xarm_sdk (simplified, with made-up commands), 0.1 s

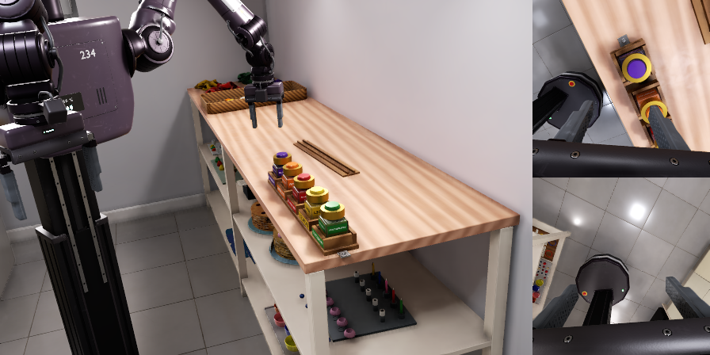R 464 -217 359, 0 0 -100, 0 -100 0, 110. L 111 570 220, 0 1 -100, 85 52 0, 70. Base. Camera 1210 -482 639, -68 63 -36, 71 70 -10
right.set_servo_cartesian([463.6, -217.3, 359.5, 180.0, 0.1, 0.0])
right.set_gripper_position(850)
left.set_servo_cartesian([110.7, 570.4, 220.0, 179.8, -0.4, 121.3])
left.set_gripper_position(538)
base.move(0.0, 0.0, 0.0)

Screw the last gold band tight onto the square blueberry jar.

right.set_servo_cartesian([464.2, -216.6, 359.5, 180.0, 0.1, 0.0])
left.set_servo_cartesian([109.7, 558.5, 224.7, 179.9, -0.2, 121.4])
